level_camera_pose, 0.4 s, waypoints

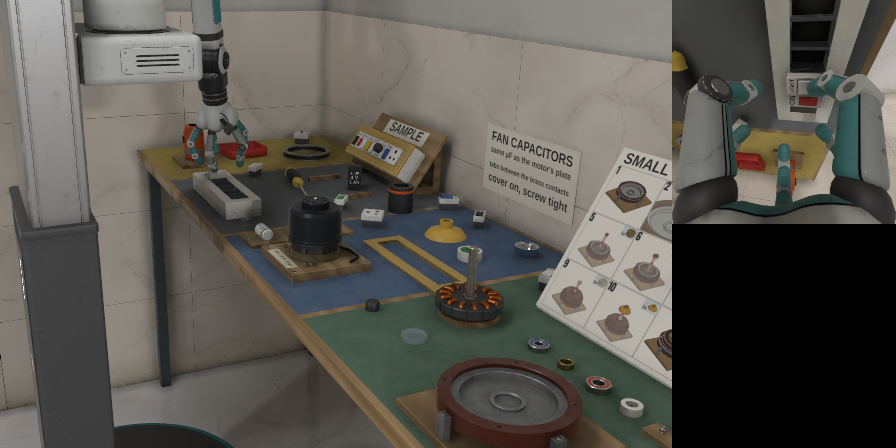R -272 459 1837, 5 97 23, -87 -8 49, 88, tips 0 -52 147, 51 -16 145, 31 42 146, -30 42 146, -52 -17 147. Base. Camera 544, 1 32 95, 100 -2 0
R432615709505597523413492549088t500500500i500500500m500500500r500500500l500500500 B500500500

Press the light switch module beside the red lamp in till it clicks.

R432620709506597525414492550088t500499500i501498503l503501500
